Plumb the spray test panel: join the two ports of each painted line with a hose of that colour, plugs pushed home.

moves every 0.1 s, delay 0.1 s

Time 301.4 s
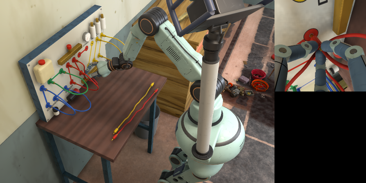C544 R430753542410544503528563427006t500487645i510505645m493505645e519650513

R493498505t500495503m511492493
R492499505t500492504m511491492
R492499505t500490505m511490491
R490499505t500498501m511490491
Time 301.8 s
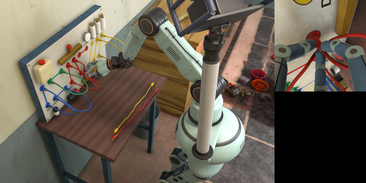C544 R429753543410544503529563427010t500480649i509504645m492504644e519651513

R489499506t500503499
R488499506t500505497m511490492
R488499506
hold
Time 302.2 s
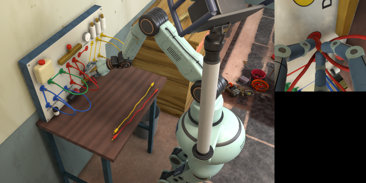C544 R428753543410544502529562427008t500484647i508506644m491506644e519651513

hold
hold
hold
Rt500498500i508504502m492504503
R493499504i510505503m491504503
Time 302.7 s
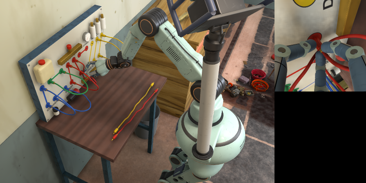C544 R427753543410544503529563427010t500484646i509507645m491507644e518651513

R495500502i511504503m489504504
R499502499i509501502
R504501497i501499500m495502501
R507499497i497499499
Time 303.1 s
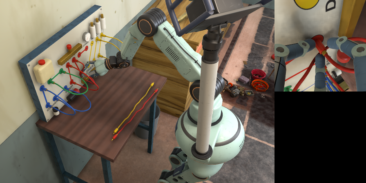C544 R427753543410544503528563427025t500482646i519511647m482511648e518651513

R507498498i496498499m499500500
R507497499
R510496500m500499500
R512494500m501499500
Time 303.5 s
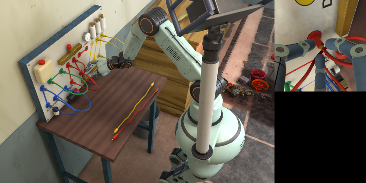C544 R430752543410544503528563428022t500482646i516509646m482511647e520649513

R515492499m501498500
R519492496500499500500m501498500
R524490491502494502500
R527489486504487504500m502500500
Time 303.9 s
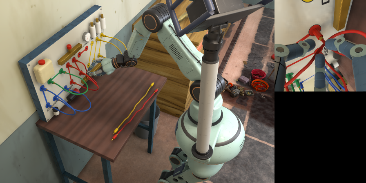C544 R439748541409543501530564429021t500482646i516509646m483509647e525644513

R525489481505479506500
R523491478506473508500
R523492478506471508500
R525492479506470508500
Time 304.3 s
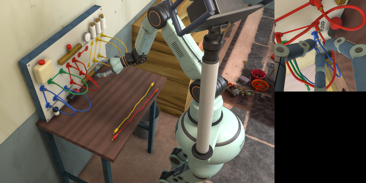C544 R449743531410534472544574449020t500482646i516509646m485509647e530644518

R526492481506470509500
R526493484506471509500
R526493485506471509500
R526493485506471509500
